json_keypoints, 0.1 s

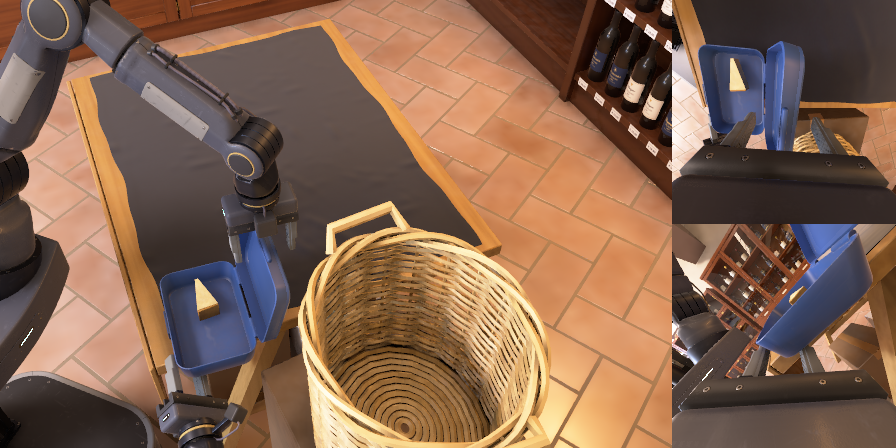R 422 137 10, -65 76 0, 56 47 -68, 41. L 504 311 169, 0 0 -100, 77 64 0, 80. Camera 883 -333 1067, -24 62 -75, 93 37 0
{"right": {"points": [499.8, 45.8, 10.1, 405.2, 123.1, 30.7, 439.2, 151.8, -10.9]}, "left": {"points": [504.6, 310.7, 289.2, 542.5, 342.8, 169.0, 466.0, 278.5, 169.3]}}

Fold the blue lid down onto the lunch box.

{"right": {"points": [499.9, 45.9, 10.2, 407.3, 124.8, 28.5, 437.4, 150.3, -8.3]}, "left": {"points": [478.9, 289.3, 262.5, 518.0, 321.8, 142.9, 441.5, 257.5, 142.1]}}
